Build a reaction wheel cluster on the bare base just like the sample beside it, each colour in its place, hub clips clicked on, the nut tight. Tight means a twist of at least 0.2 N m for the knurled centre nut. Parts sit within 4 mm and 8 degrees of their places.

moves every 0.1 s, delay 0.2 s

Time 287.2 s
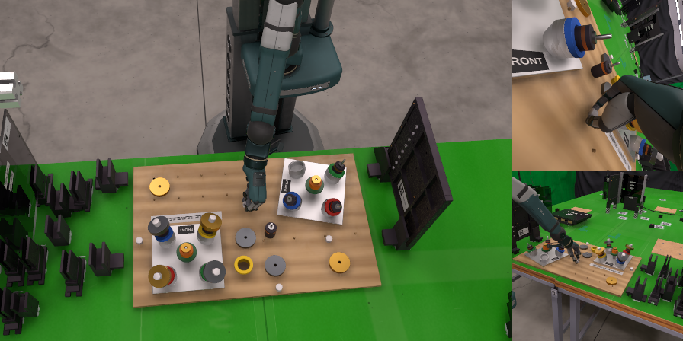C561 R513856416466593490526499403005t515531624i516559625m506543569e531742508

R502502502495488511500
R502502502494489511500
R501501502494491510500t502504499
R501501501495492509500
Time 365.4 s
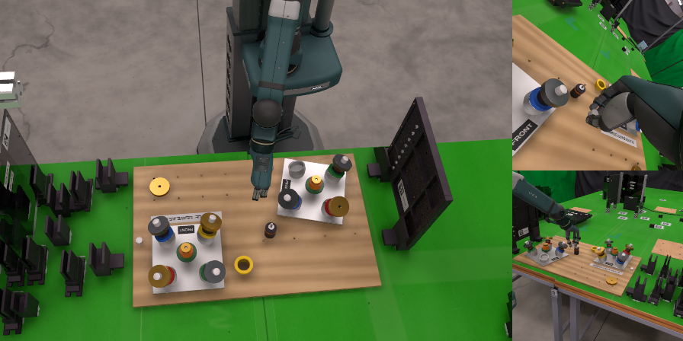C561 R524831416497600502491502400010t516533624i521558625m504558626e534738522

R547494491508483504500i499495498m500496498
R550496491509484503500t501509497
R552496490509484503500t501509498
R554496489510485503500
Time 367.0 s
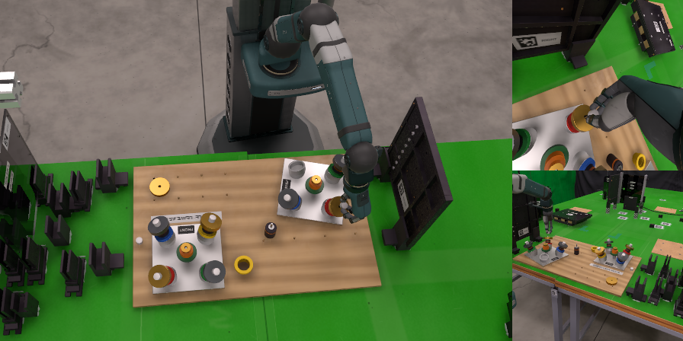C561 R580831407475591534544542421010t515533624i521558625m503558625e552752493

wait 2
R501501500500498500500
R501502501500496501500
R500502501499495501500
R500501501499496501500
R501501501499496501500
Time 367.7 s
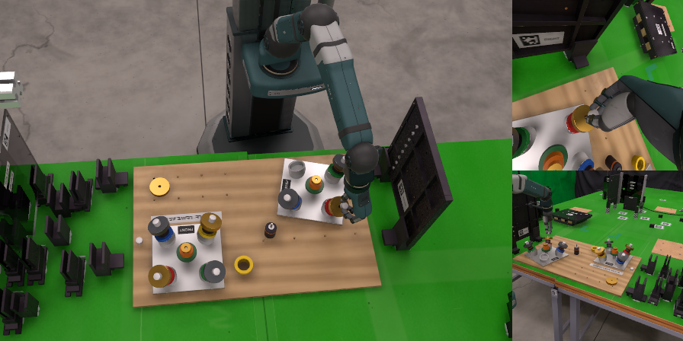C561 R580832407473591533546542422010t515533624i521558625m503558625e552752493

R501502501499496501500
R500501501499496501500
R500501501500497501500
R500503501500498500500
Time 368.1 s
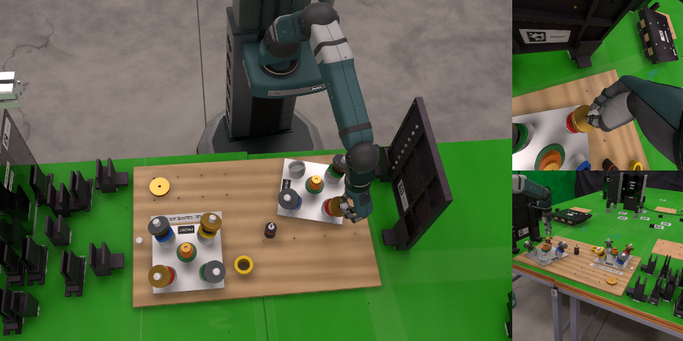C561 R580833407470591530551542424010t515533624i521558625m503558625e552751493

R499504502
R498504502500500500500
R498504502
R499504501
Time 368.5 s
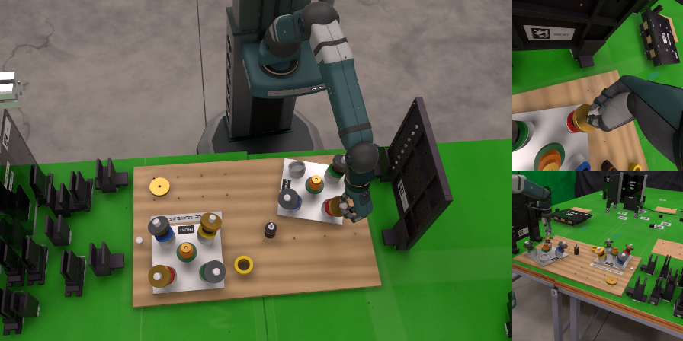C561 R580834408469591529553542426010t515533624i521558625m503558625e552751494

R499504501
R499504501
R499503501
R499501501
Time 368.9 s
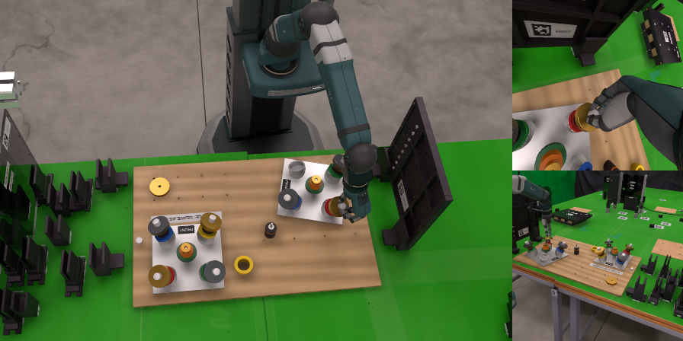C561 R579836408469591529553542426010t515533624i521558625m503558625e552751494

hold
hold
Rt500505499i500498500
Rt500502500i500499500m500499500
Rt500499500i500501500m500501500
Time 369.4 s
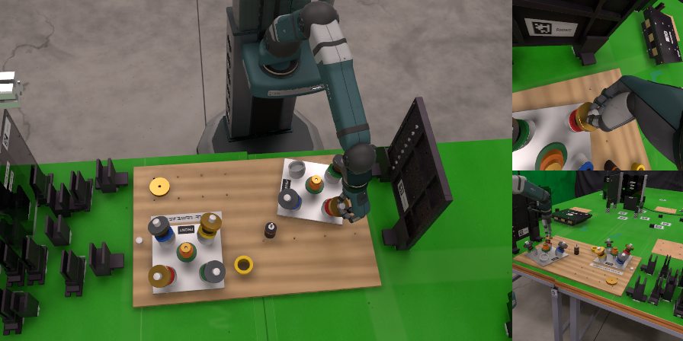C561 R579836409469591529553542426010t515533624i521558625m503558625e552751494

Rt500497500i500503500m500503500
Rt500495500i500505500m500505500
Rt500493500i500509500m500510500
Rt500496500i500507500m500507500
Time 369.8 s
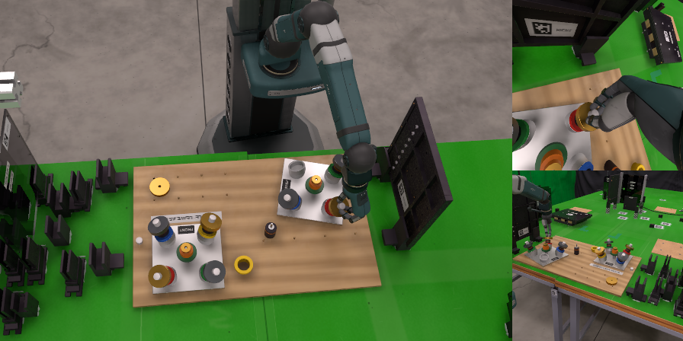C561 R579836409469591529553542426013t515531625i521559625m503559626e552751494

Rm501504500
hold
hold
R500499500
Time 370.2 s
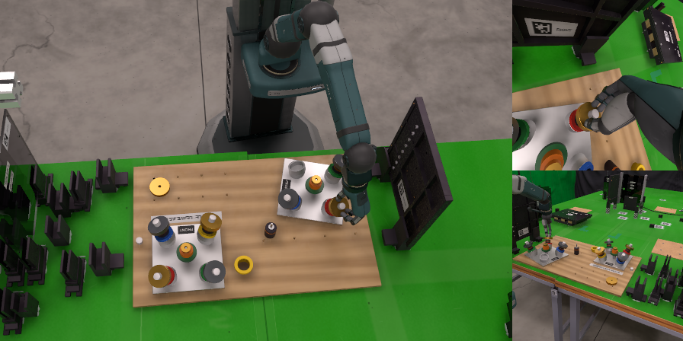C561 R579836409469591529553542426026t515526624i521567625m504568626e552751494

R501495498
R503491497
R503491497
R502493498
hold
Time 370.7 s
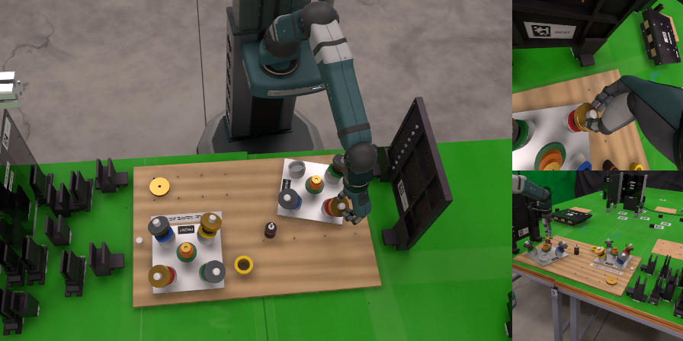C561 R579834408469591529553542426027t515526624i521567625m504568626e552751494

R500499499
hold
hold
hold
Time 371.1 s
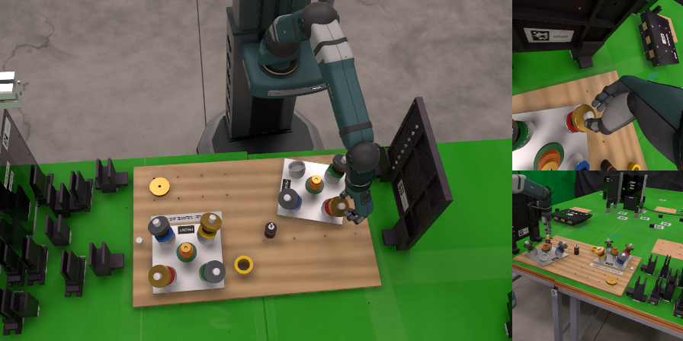C561 R580832407469591529553542426027t515526624i521567625m504568626e552751494

R500499499500504499500t500506500i500495500m500494500
R500499498501508499500
R499499498501508499500t500506500i500495500m500494500
R499499499501506499500t500505500i500495500m500494500
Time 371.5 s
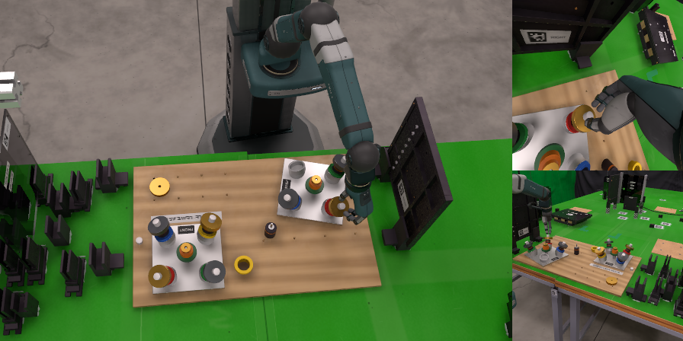C561 R580832407471591530550541424022t515528625i521565625m504565626e552751494

Rt500505500i500495500m500494500
Rt500505500i500495500m500494500
Rt500505500i500495500m500494500
Rt500505500i500495500m500494500
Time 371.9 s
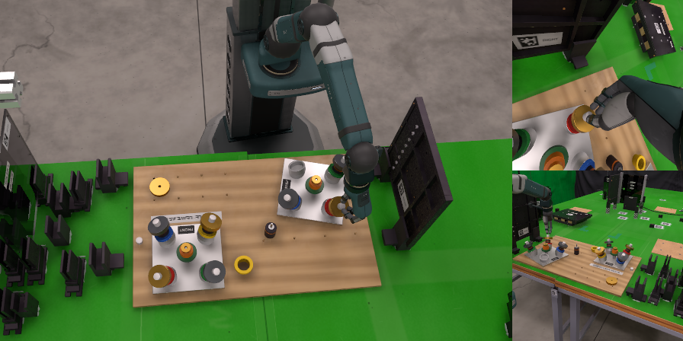C561 R580832407474591533545542421009t515535625i521559625m504558626e552752493

R499502501t500505500i500495500
R499504501t500505500i500495500
R498505501t500504499i500497499m500497499
R498505502t500509497i499494498m500497498
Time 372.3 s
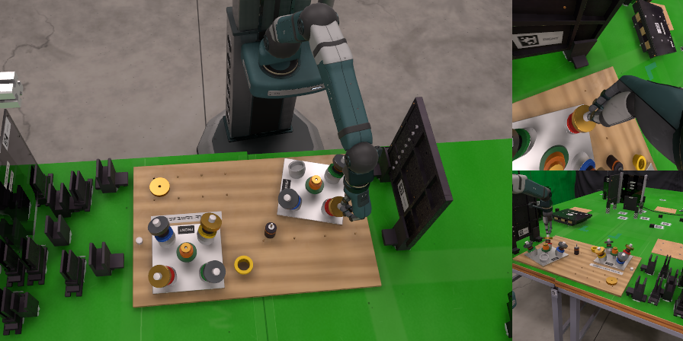C561 R580832407474591533545542421000t515540625i521554626m504551626e552752493

R498507503t501513495i499491496m500496498
R497511504t501508497i500495498m500497499
R496514505501501500500t501506498
R496517505
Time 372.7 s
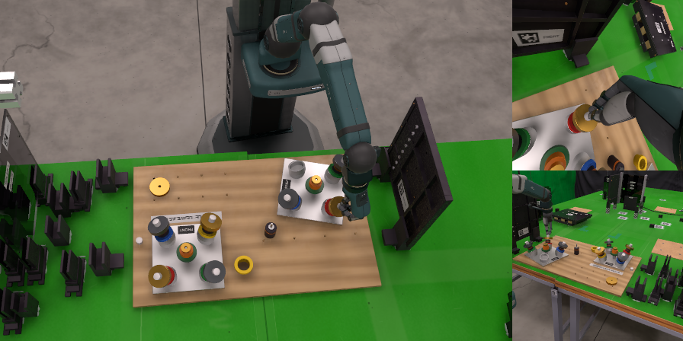C561 R579833407474591533545541421000t515542624i521552625m504549624e552751493

R496518505
R496517505
R498512503
R500506501
R500503501
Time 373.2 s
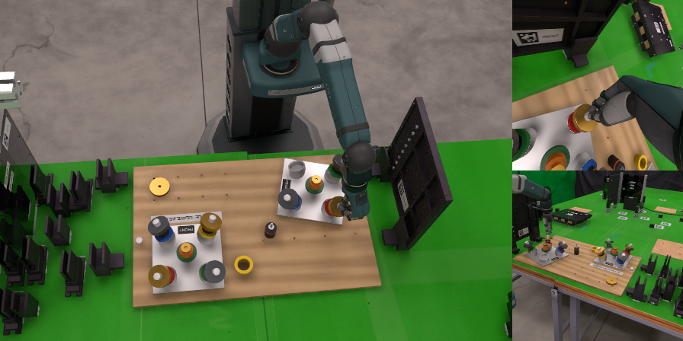C561 R579833407475591532545541420000t515542624i522552625m504548624e552751493

R501501500
R501500500
R501499499
R501497499
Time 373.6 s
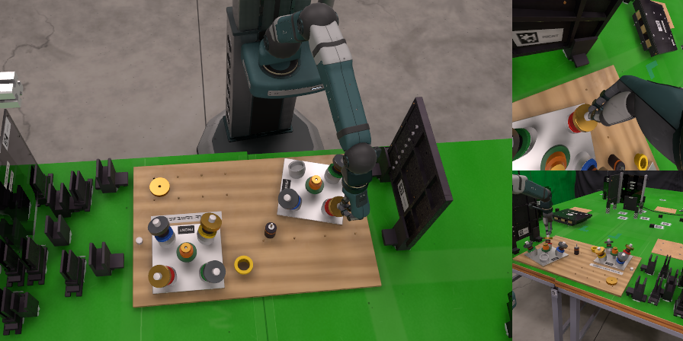C561 R579833407474591534544542421000t515542624i522551625m504548624e552752493

R501495499t501507498m500500499
R502493498t501508497i499495498m500499499
R502493497t501509497i499494498
R501496498t501510496
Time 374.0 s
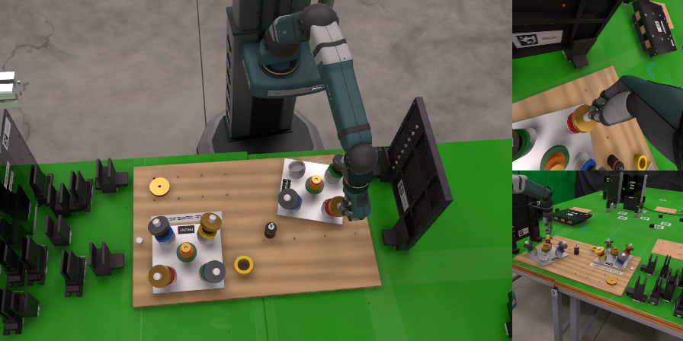C561 R580832407474591534544542421000t515542624i522551625m504548625e552752493

Rt501511496i499492497m500498499
Rt501512496m500497499
Rt501509497i499493497m500498499
Rt501502499i499498499m501500500
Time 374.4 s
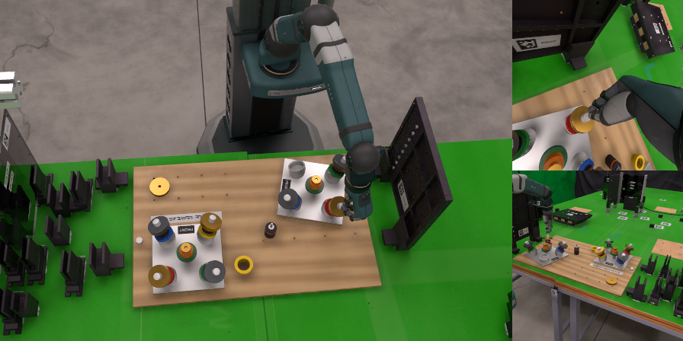C561 R580830406474591534544542421000t515544624i522551625m504549625e552752493

hold
R501498500t500502499
R503489497i500498499
R503480496498500499500
R498476503494503497500m499499500
R491474512490506495500
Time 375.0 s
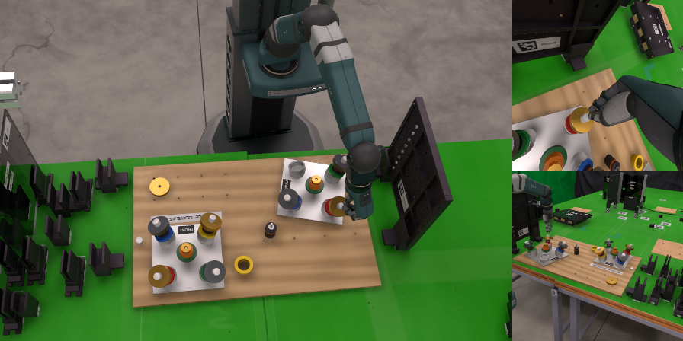C561 R581828406475591534544542421000t515542624i521552625m505550625e552752492

R485479519488508493500
R482487523487509493500
R480490525488510493500
R478490527489510492500
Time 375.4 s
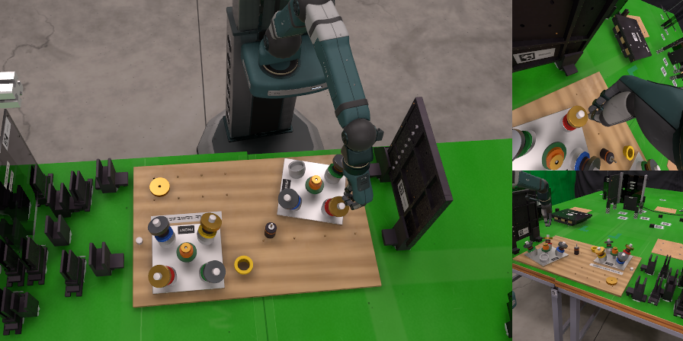C561 R578819409482596523540528413000t515542624i521552625m504549625e548744505

R476491532489510493500
R473492537491510493500
R472494542494509495500
R473497542497506498500
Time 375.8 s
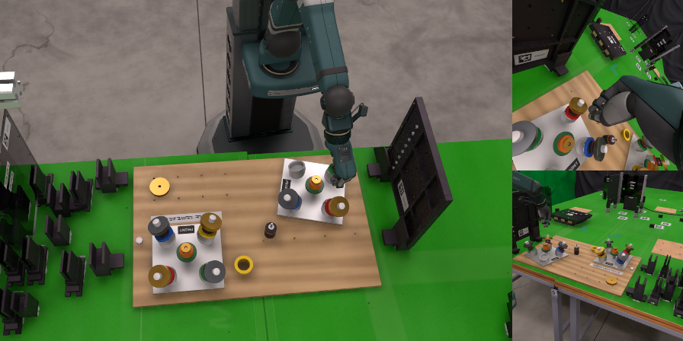C561 R570815421495600506528507404000t515542624i521552625m504549625e540737528

R476500538499504500500
R480500531501503500500
R484500519501503500500
R487500508501503500500
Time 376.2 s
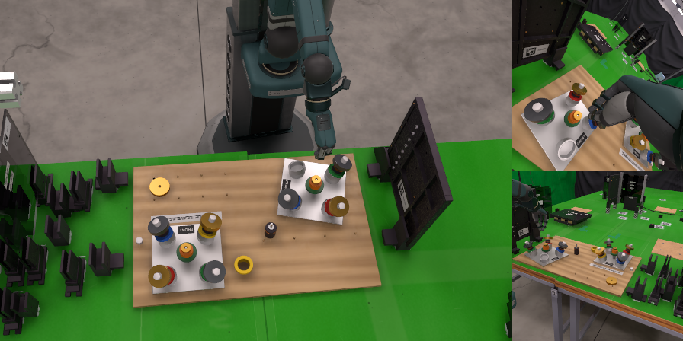C561 R560813439500600499518499402000t515542624i521552625m504549625e535736551

R492500501t501504499i499497499
hold
hold
Ri500497499
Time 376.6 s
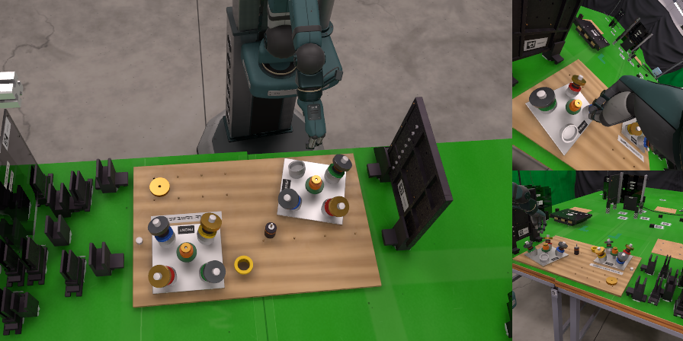C561 R555813445500600499514499401000t515542624i521552625m504549625e535737558

Rt501503499
R500500500 B500500497
B500500491
B500500484
Rt500503499 B500500478
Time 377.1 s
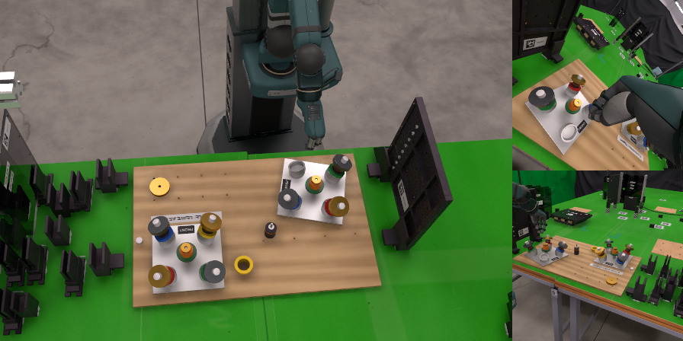C561 R555813445500600500514500401000t515542624i521552625m504549625e535737557

R499500500500500500500 B500500472
B500500466
B500500460
B500500454
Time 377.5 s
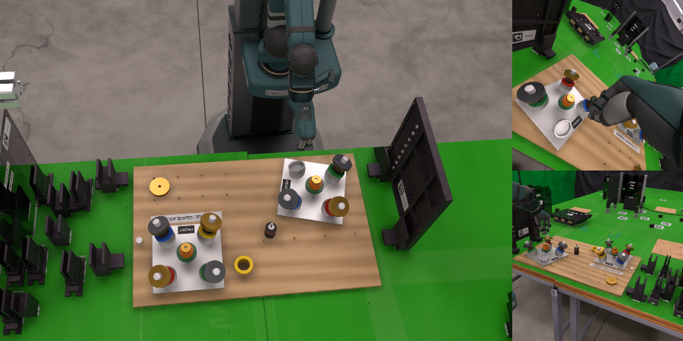C561 R547813444500600500508500400000t515542624i521552625m504549625e535737557

B500500449
B500500445
B500500440
R499500500 B500500435
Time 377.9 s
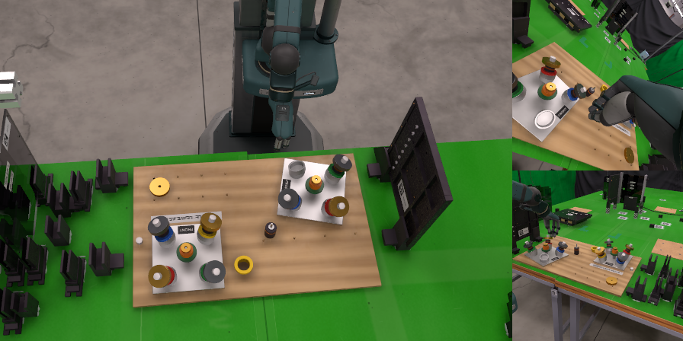C561 R532813443500600500494500400000t515542624i521552625m504549625e535737557

B500500431
B500500427
B500500425
B500500422
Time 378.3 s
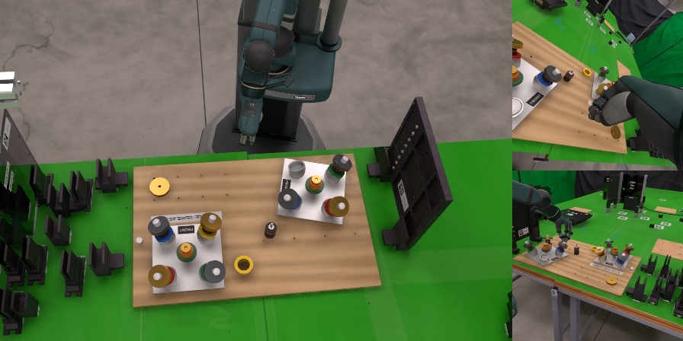C561 R510813445500600500475500403000t515542624i521552625m504549625e535737557

B500500419
B500500418
B500500416
B500500415
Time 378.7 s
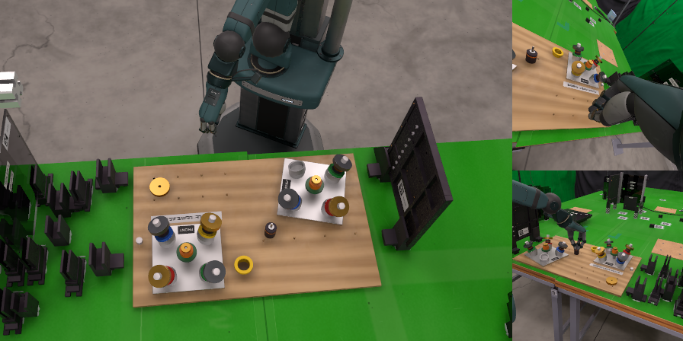C561 R485813454500600500453500412000t515542624i521552625m504549625e536737556

B500500414
B500500415
B500500415
B500500416
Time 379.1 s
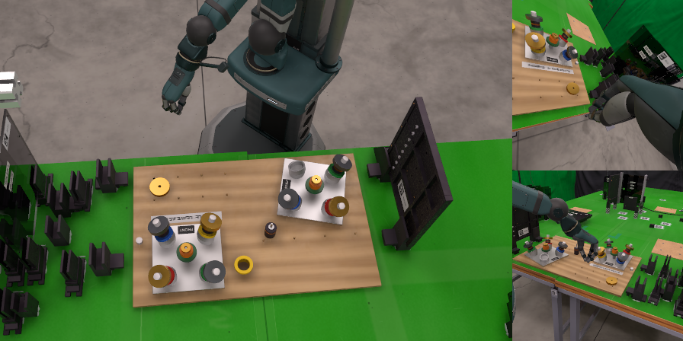C561 R461813469500600500432500427000t515542624i521552625m504549625e536737556

B500500417
B500500419
B500500423
B500500426
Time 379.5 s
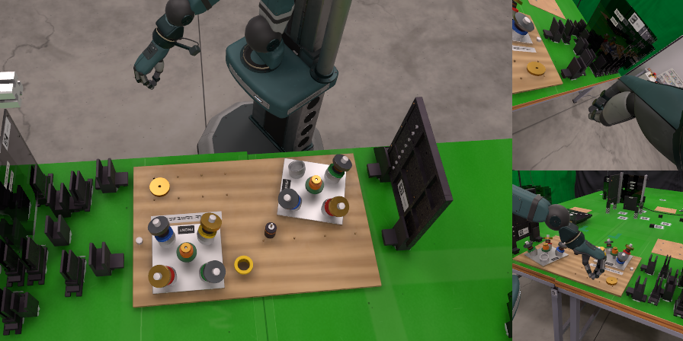C561 R441813491500600500416500446000t515542624i521552625m504549625e536737555

B500500429
B500500432
B500500436
B500500440
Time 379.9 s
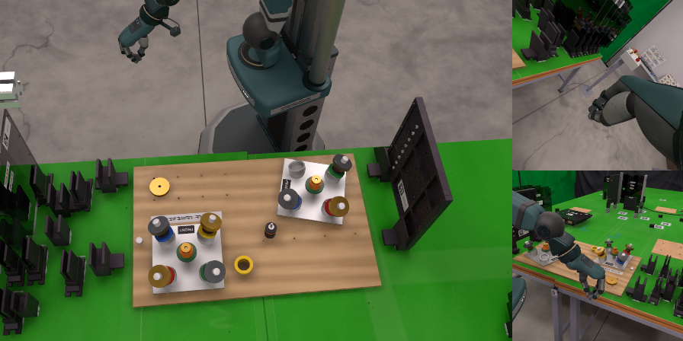C561 R429813513500600500406500467000t515542624i521552625m504549625e536737555

B500500446
B500500451
R500500500 B500500456
B500500462
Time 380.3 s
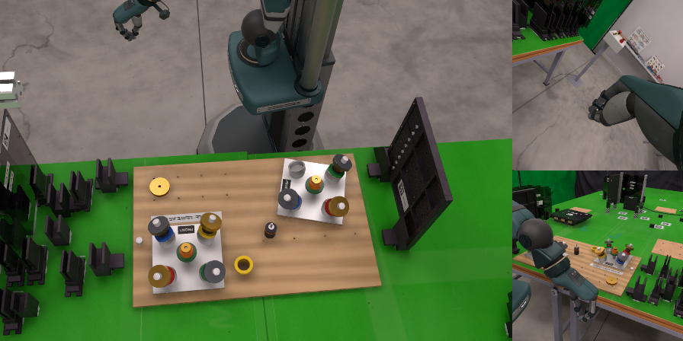C561 R424813531500600500402500483000t515542624i521552625m504549625e536737554

B500500468
B500500474
R500500500 B500500480
B500500487
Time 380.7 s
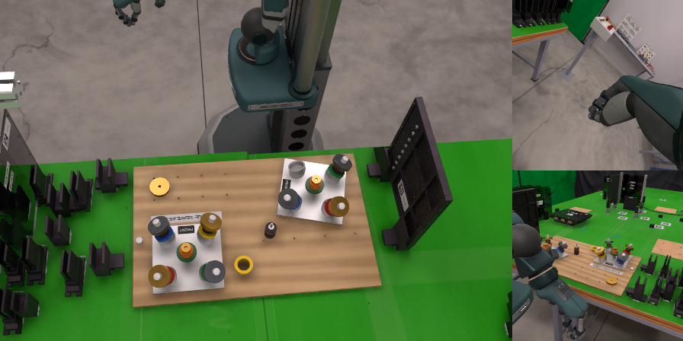C561 R421813546500600500400500496000t515542624i521552625m504549625e535737554

R500500499 B500500493
B503500498
Ri500498500 B511500500
B523500501
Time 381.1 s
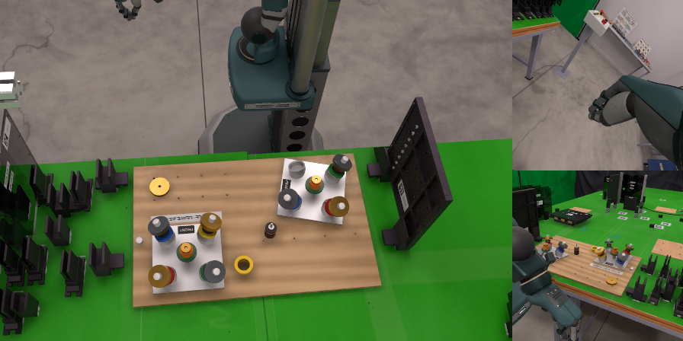C561 R421813551500600500400500501000t515542624i521552625m504549625e535737554

B535500501
B545500500
B553500500
B560500500
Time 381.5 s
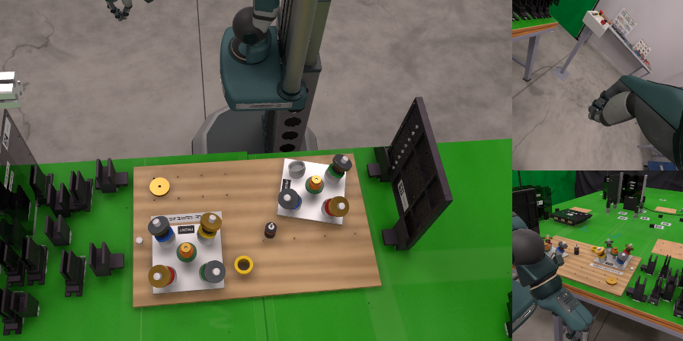C561 R414813550499600500400499501000t515542624i521552626m504549625e526737553

B564500500
Ri500497499 B565500500
Rt501504499 B563500500
B559500500
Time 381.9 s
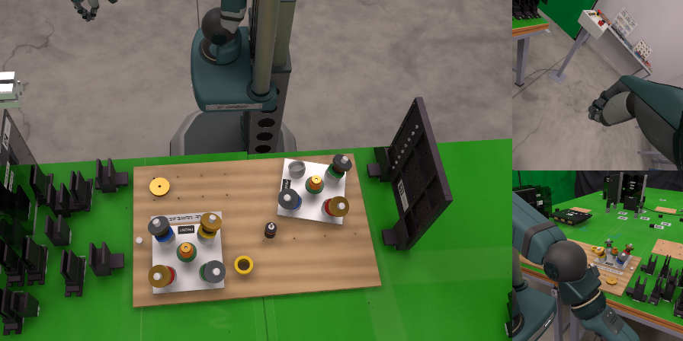C561 R390813548500600500400500501000t515542624i521552626m504549625e501737551

Ri499497499 B552500500
Rt501503499 B544500500
B535500500
B523500500
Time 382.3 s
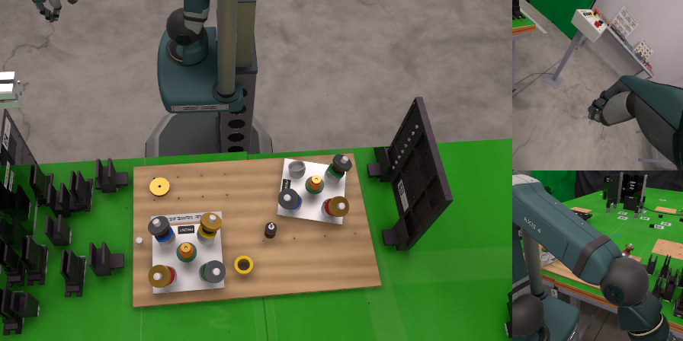C561 R361813545500600500400500501000t515542624i522552626m504549625e476737549

Rt500503499i500498499 B510500501
B502500505
B500500513
B500500525
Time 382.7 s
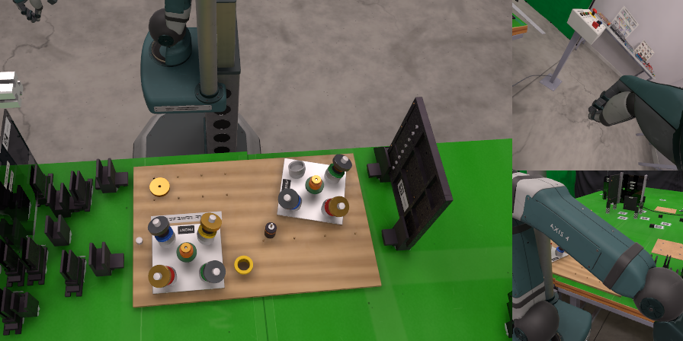C561 R350813544500600500400500500000t515542624i521552626m504549625e465737548

B500500537
B499500547
Rt501504499i499497499 B499500556
R500500499 B500500564
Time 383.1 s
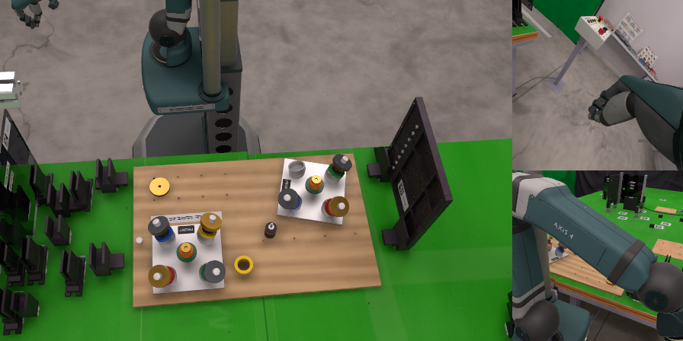C561 R351813538500600500400500495000t515542624i521552626m504549625e465737548

B500500569
Ri500497499 B500500574
Rt501503499 B500500577
B500500579
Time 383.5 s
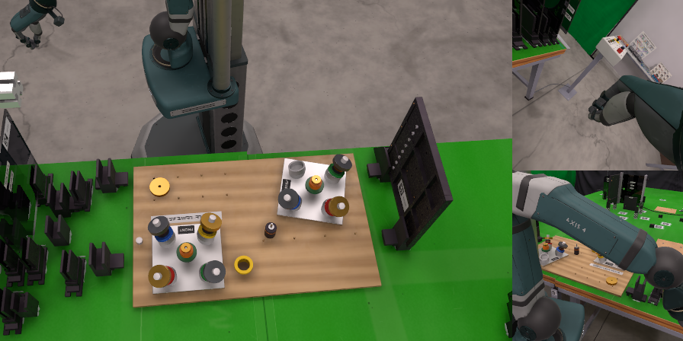C561 R355813519500600500403500478000t515542624i521552626m504549625e465737548

B500500579
Ri500498499 B500500576
B500500571
B500500566
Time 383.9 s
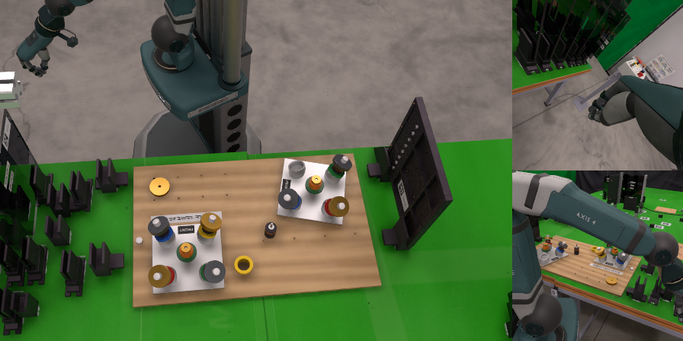C561 R366813491500600500412500453000t515542624i521552626m504549625e465737549

B500500559
B500500550
B500500540
R500500500 B500500531
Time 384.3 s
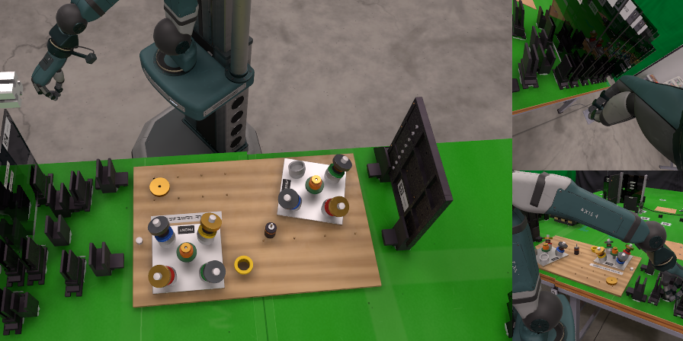C561 R380813473500600500423500436000t515542624i521552625m504549625e465737549

B500500519
R500500501
R499500501
hold
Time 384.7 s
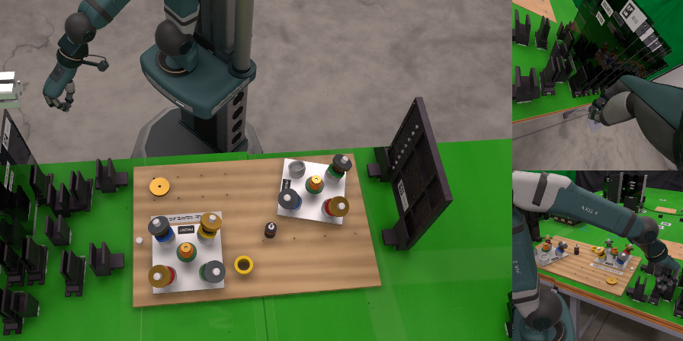C561 R388813466500600500429500429000t515542624i521552625m504549625e465737549

hold
hold
R501489495500499500500t500499500i500501500m500503500
R504481489500497500500t500486501i501514502m500513501
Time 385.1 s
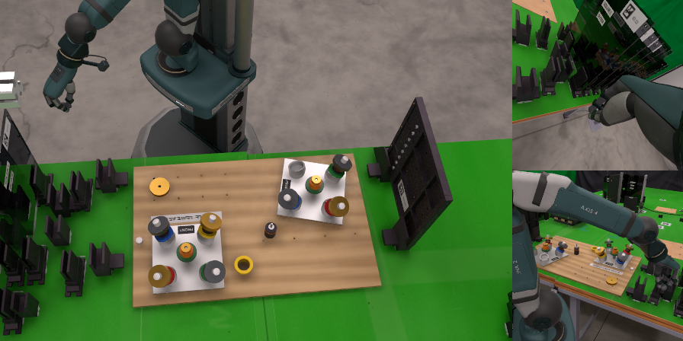C561 R388813466500600500429500429000t515542624i521552625m504549625e466737549

R519487481500492500500t500473501i501525501m499530501
R536498473500487500500t501469500i499525500m501530500
R547505471500485500500t500477499i499520498
R551507471500484499500i499513499m501512499
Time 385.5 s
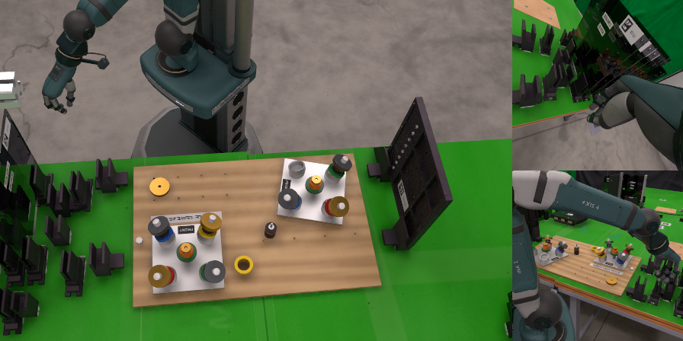C561 R389808463500600500432499427006t515536625i522559627m504556626e465737550

R552507470500484499500
R551507468499484499500t500498500
R551507466499484500500
R551507466499485499500
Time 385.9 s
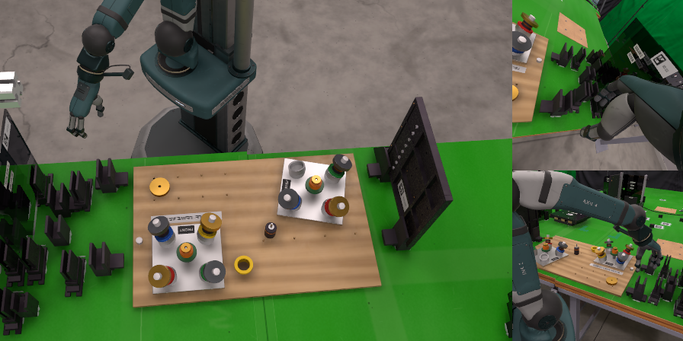C561 R407810450500600500450500413059t515509624i521584626m504584625e461737551

R551507466499486499500
R552507466499486499500
R552508466500486499500
R551508467500487499500
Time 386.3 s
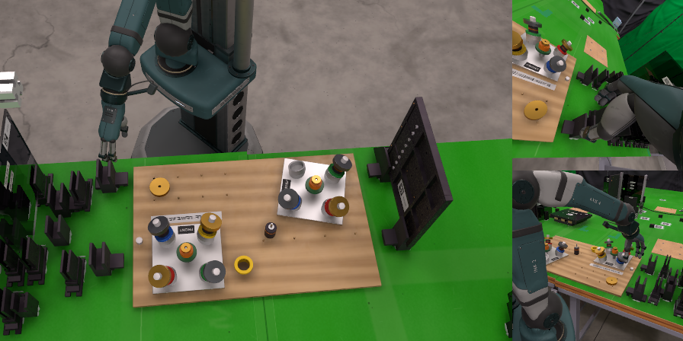C561 R429813434499600500474500403063t515508624i521586626m504586625e456736544

R551507467499488499500
R551507468499489499500
R550507468499489499500
R550507467499490499500
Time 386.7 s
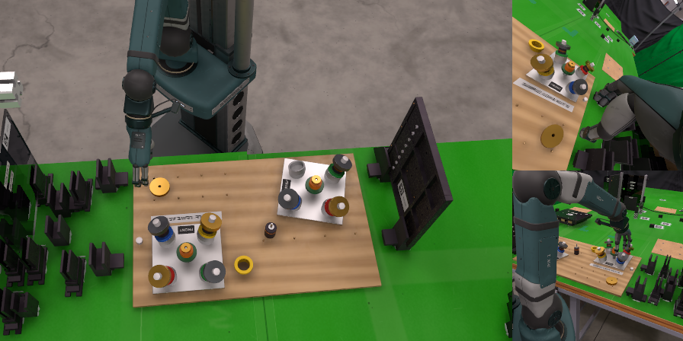C561 R449816419500600500493500400063t515508624i521586626m504586625e453736531

R550507467499491499500
R550507468499491499500
R550507468499491499500
R549507468499492499500
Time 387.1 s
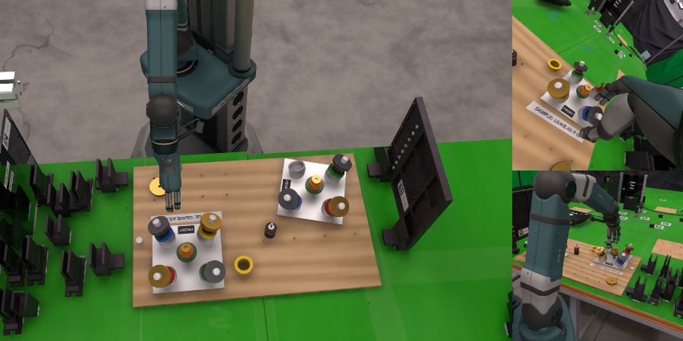C561 R468819404500600500508500400063t515508624i521586626m504586625e456738516

R549507468499493499500
R549508468499493499500
R548509469499493500500
R546513470499494500500
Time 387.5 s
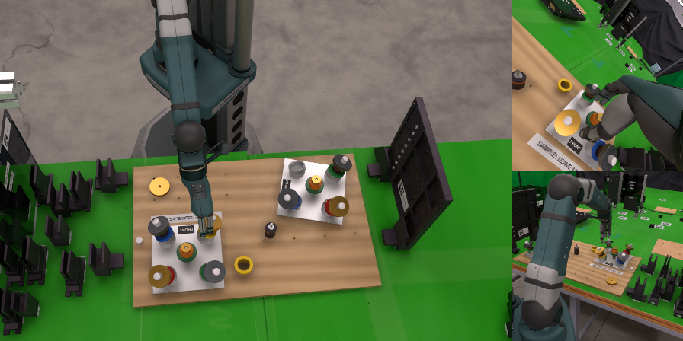C561 R488822389500600500520500402063t515508624i521586626m504586625e462745500

R541524473499495499500
R534535477499496499500
R523540485
R512540493499499499500
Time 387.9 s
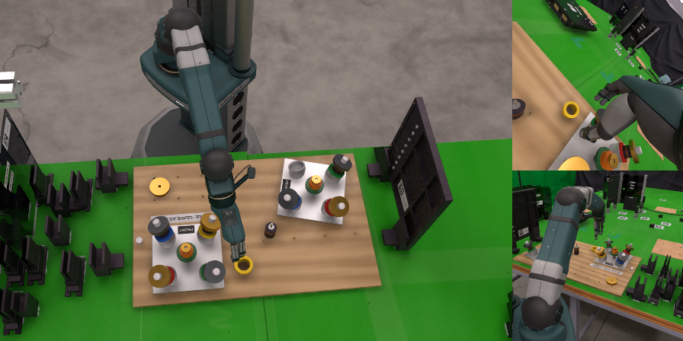C561 R506829375500600500529500404063t515508624i521586626m504586625e470756485

R505532498
R501521500
R500510500
hold
